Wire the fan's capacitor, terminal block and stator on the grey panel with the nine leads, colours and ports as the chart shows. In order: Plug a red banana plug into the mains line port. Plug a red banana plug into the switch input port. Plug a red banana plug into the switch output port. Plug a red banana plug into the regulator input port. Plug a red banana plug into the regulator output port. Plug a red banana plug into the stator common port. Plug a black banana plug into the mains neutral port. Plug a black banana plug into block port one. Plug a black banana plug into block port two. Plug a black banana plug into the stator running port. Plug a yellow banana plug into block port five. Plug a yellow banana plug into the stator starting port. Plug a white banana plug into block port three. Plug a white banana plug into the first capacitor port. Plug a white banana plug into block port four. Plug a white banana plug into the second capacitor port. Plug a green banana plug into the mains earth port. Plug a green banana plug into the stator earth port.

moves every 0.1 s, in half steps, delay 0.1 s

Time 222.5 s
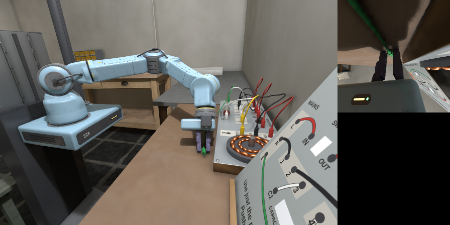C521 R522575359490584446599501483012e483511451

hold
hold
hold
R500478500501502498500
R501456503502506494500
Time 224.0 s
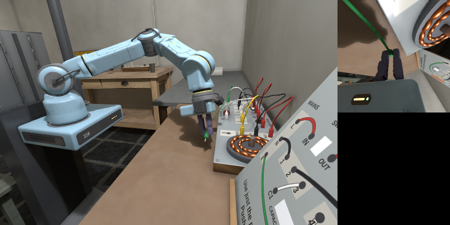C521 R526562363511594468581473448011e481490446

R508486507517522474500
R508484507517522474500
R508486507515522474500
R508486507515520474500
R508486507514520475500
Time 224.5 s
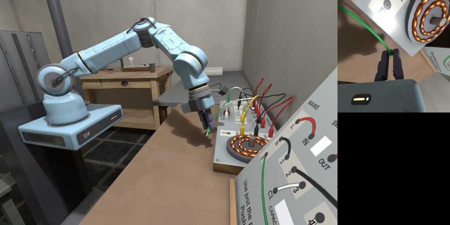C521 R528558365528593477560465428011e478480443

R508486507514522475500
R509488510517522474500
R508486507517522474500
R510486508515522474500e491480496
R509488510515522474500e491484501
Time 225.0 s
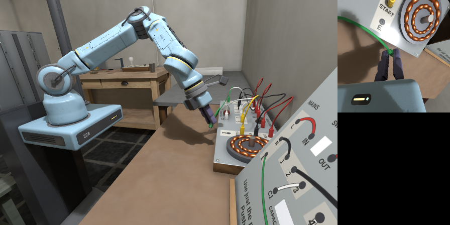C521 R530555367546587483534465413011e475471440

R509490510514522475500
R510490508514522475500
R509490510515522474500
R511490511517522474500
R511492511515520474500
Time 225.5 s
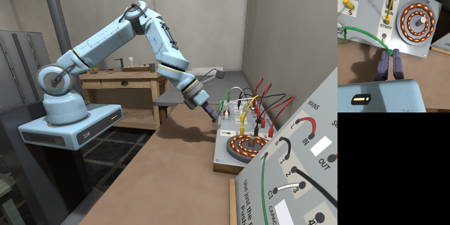C521 R533552370562576483506473404011e472467440

R511494511515522474500
R511492511514522475500
R511494511515522474500
R516498509515522474500
R522506504513520477500
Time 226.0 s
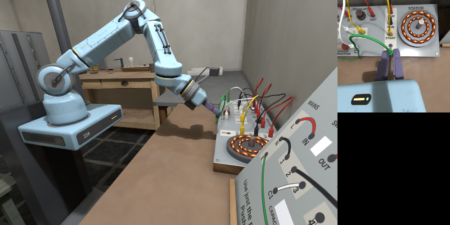C521 R536550373576562478481489402011e471467442

R533526498510514485500
R540544490506508491500
R530542490
R512526498
R502512501
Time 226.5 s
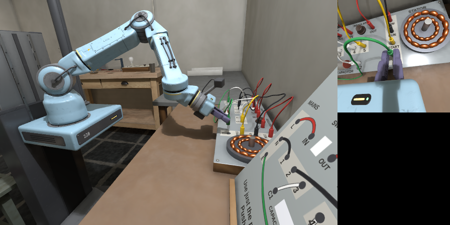C521 R544557372580554474469500405011e477477442

hold
R501504498
hold
hold
hold
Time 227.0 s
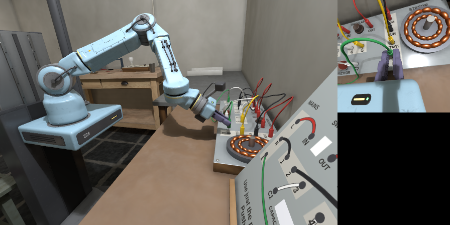C521 R544559372580554474469500405011e478478442

hold
R499504502501500498500
R501508503503500497500
R502512501
R501514498
R500514500
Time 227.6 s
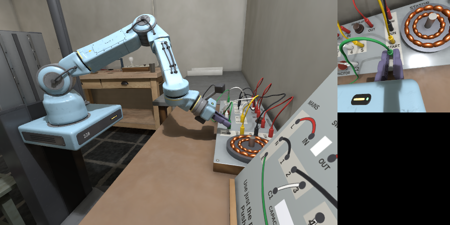C521 R545561372581553475469502405011e478480441

R500512500
R501510503
R501508503
hold
hold
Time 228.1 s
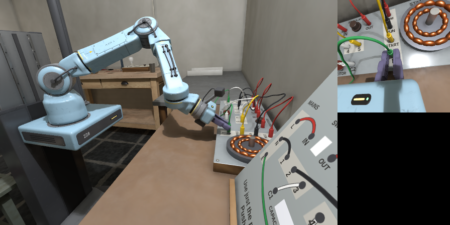C521 R544563372581553474469502405011e479482441

R502510501
R502518501
R502524501
R501526503
R501522503
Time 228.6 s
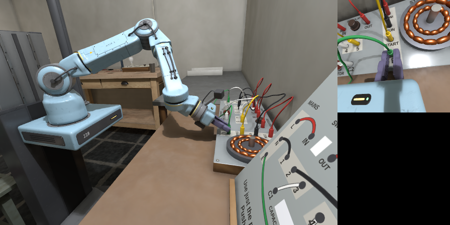C521 R544565372581552475469502405011e480483441

hold
hold
R501512503
R501504503
R501500503
R499498502
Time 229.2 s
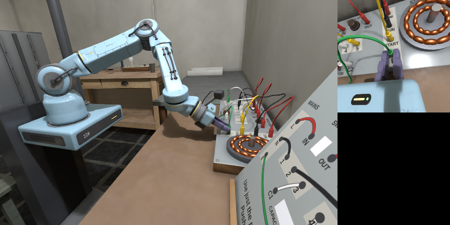C521 R544565372581552474469502405011e480483441

hold
hold
R499498502500500500510
hold
hold
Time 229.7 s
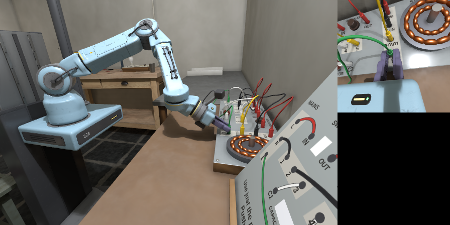C521 R544564372581553474469502405017e480483441

hold
R492494503
R476482506
R457468511
R445460515
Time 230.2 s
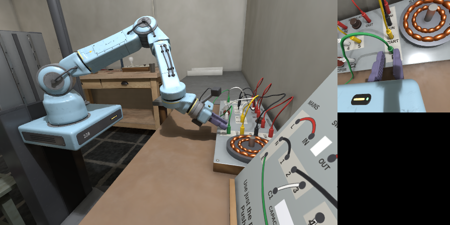C521 R541562373581553474469502405021e478481442

R435454522
R429448526
R429448526
R432450525
R442458520
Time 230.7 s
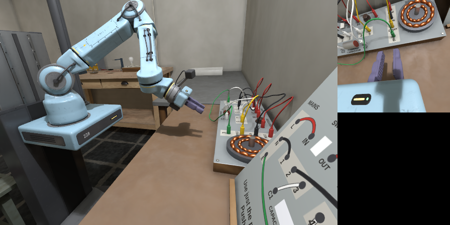C521 R522548379581553474469502405021e468465448

R455468515
R472480510
hold
hold
hold
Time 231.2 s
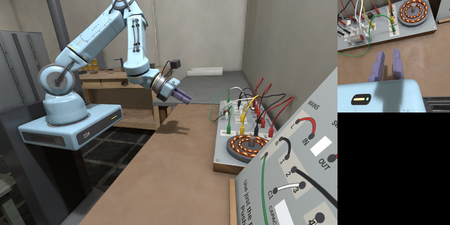C521 R514541382581553474469502405021e460455450

hold
R500500500
hold
hold
hold
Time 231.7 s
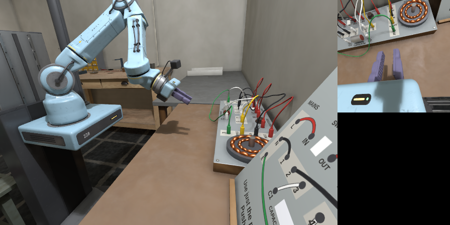C521 R514542382581553474469502405021e460455450

hold
hold
hold
hold
hold
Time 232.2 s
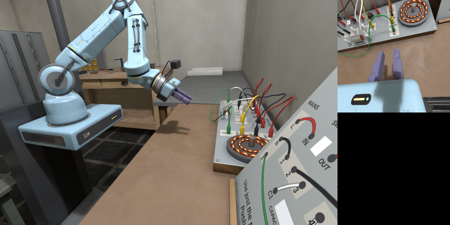C521 R514542382581553474469502405021e460455450

done
